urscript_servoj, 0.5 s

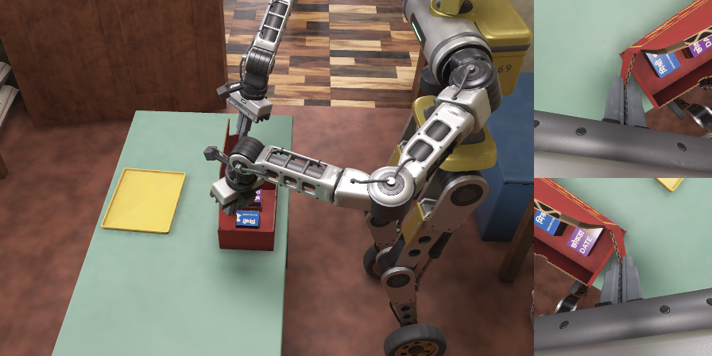R joints 98 11 -118 82 90 -53 33, 524 -4 175, 25 13 -96, 62 -78 6, 2. L joints 66 44 -68 78 77 -75 -26, 561 250 174, 20 -19 -96, -82 -57 -6, 2. Torso joints 464. Base. Camera 542 1165 1190, -5 -70 -71, -100 8 -1
servoj([1.7113, 0.1994, -2.0544, 1.4247, 1.5687, -0.9287, 0.5803]) # right
rq_move(251) # right
servoj([1.1592, 0.7761, -1.1848, 1.3594, 1.3363, -1.3173, -0.4503]) # left
rq_move(251) # left
set_torso([0.464])
set_base([0.000, 0.000, 0.0000])

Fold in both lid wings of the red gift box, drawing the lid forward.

servoj([1.7420, 0.0548, -2.1152, 1.4952, 1.3507, -1.0103, 1.4630]) # right
rq_move(255) # right
servoj([1.0493, 0.8605, -1.1712, 1.6778, 1.0562, -1.2397, 0.3826]) # left
rq_move(255) # left
